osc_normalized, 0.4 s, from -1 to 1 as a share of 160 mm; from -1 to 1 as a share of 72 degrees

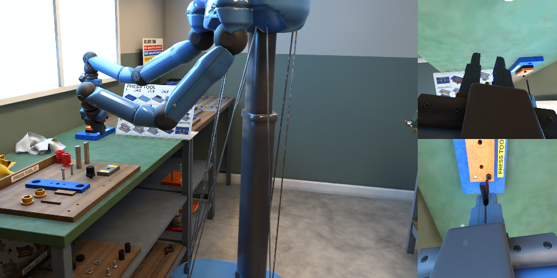R 562 -619 1036, 0 0 -100, -95 32 0, 5. L 526 -163 991, -15 -59 -79, 84 -50 21, 22. Base. Camera 487 1535 1376, -24 -94 -24, -97 24 2

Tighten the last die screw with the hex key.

[0.002, -0.008, 0.040, 0.000, 0.000, 0.173, 1.00, 0.000, 0.000, 0.000, 0.000, 0.000, 0.000, 0.54, 0.000, 0.000, 0.000]
